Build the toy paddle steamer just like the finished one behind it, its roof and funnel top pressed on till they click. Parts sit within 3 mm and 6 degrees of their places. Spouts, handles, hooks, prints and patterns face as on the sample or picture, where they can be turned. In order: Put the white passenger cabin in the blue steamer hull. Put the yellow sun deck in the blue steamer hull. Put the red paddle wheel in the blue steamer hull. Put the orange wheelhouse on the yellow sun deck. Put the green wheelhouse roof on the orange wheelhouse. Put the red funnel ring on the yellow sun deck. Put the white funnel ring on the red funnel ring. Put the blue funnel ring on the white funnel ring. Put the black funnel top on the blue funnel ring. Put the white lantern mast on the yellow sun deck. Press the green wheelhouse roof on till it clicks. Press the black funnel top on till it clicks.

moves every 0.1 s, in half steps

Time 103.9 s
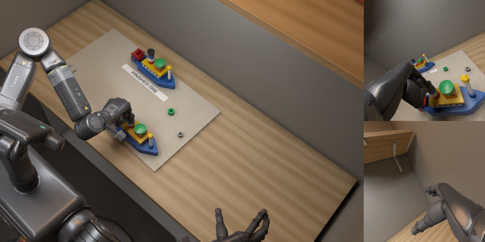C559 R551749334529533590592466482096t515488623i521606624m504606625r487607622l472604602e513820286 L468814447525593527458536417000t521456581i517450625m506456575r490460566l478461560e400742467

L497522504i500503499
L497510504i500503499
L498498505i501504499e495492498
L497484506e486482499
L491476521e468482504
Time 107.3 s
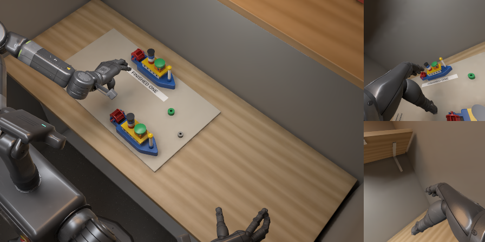C559 R551749335529533590592466482096t515488623i521606624m504606625r487607622l472604602e513820286 L459799475523594525457533416096t515512623i521394624m504394625r487393622l472397603e367739471

hold
hold
hold
hold
hold
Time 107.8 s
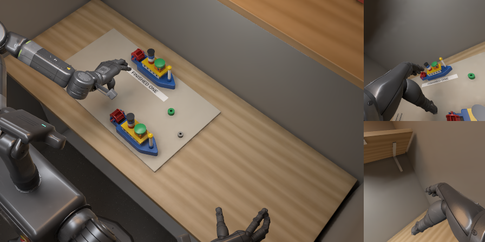C559 R551749335529533590592466482096t515488623i521606624m504606625r487607622l472604602e513820286 L459799475523594525457533416096t515512623i521394624m504394625r487393622l472396602e367739471

hold
hold
hold
hold
hold
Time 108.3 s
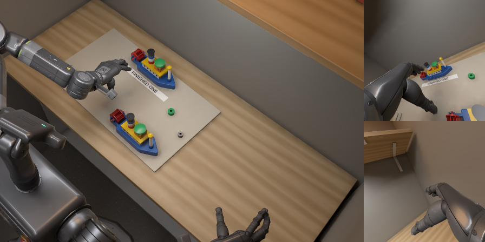C559 R551749335529533590592466482096t515488623i521606624m504606625r487607622l472604602e513820286 L459799475523594525457533416096t515512623i521394624m504394625r487393622l472396602e367739471

done
